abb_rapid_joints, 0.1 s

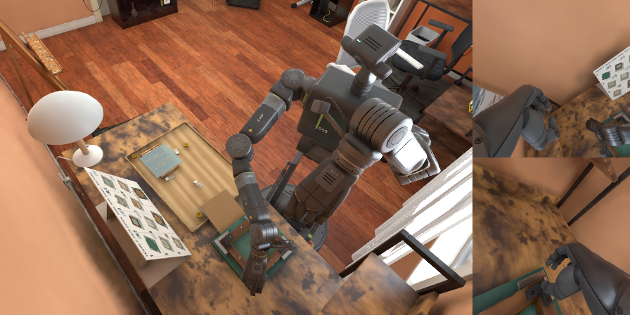R joints 70 9 -86 61 49 -48 39, 601 33 69, 0 1 -100, 91 42 0, 30, tips 14 24 124, 23 69 125, 6 69 126, -10 41 66, -22 39 60. L joints 121 -1 -56 33 65 -98 18, 578 35 622, 0 0 -100, -97 25 0, 6, tips 17 -32 106, 18 -62 108, 6 -43 74, -10 -41 66, -22 -39 59. Torso joints 321. Base. Camera 893 35 1145, -53 -27 -81, -56 82 8
T_ROB_R: MoveAbsJ [69.5,8.5,-86.2,60.8,48.7,-48.4,38.5], vmax, fine, tool0;
T_ROB_R: g_MoveTo 29.7;
T_ROB_R: Set_thumb [14.1,24.3,124.3];
T_ROB_R: Set_index [23.4,68.8,125.0];
T_ROB_R: Set_middle [6.1,69.1,125.5];
T_ROB_R: Set_ring [-9.8,40.5,66.1];
T_ROB_R: Set_little [-21.6,39.2,59.8];
T_ROB_L: MoveAbsJ [121.0,-0.8,-55.9,33.0,64.7,-98.0,17.9], vmax, fine, tool0;
T_ROB_L: g_MoveTo 5.7;
T_ROB_L: Set_thumb [17.2,-32.0,106.1];
T_ROB_L: Set_index [17.7,-62.1,108.4];
T_ROB_L: Set_middle [6.5,-43.4,74.3];
T_ROB_L: Set_ring [-9.7,-40.5,66.3];
T_ROB_L: Set_little [-21.7,-38.6,59.3];
Set_torso [321.1];
Set_base [0.0,0.0,0.0];

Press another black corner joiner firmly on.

T_ROB_R: MoveAbsJ [68.4,8.5,-86.7,60.2,47.4,-47.2,39.1], vmax, fine, tool0;
T_ROB_R: g_MoveTo 29.3;
T_ROB_R: Set_thumb [15.9,24.9,124.8];
T_ROB_R: Set_index [23.4,69.0,125.0];
T_ROB_R: Set_middle [6.8,69.1,124.8];
T_ROB_R: Set_ring [-9.9,40.8,65.7];
T_ROB_R: Set_little [-21.4,39.2,59.8];
T_ROB_L: MoveAbsJ [121.2,-1.1,-55.9,32.1,64.7,-97.8,17.5], vmax, fine, tool0;
T_ROB_L: g_MoveTo 5.6;
T_ROB_L: Set_thumb [16.8,-32.0,106.6];
T_ROB_L: Set_index [17.4,-61.8,108.3];
T_ROB_L: Set_middle [6.5,-43.4,74.5];
T_ROB_L: Set_ring [-9.7,-40.6,66.2];
T_ROB_L: Set_little [-21.5,-38.6,59.3];
Set_base [0.1,0.1,0.0];
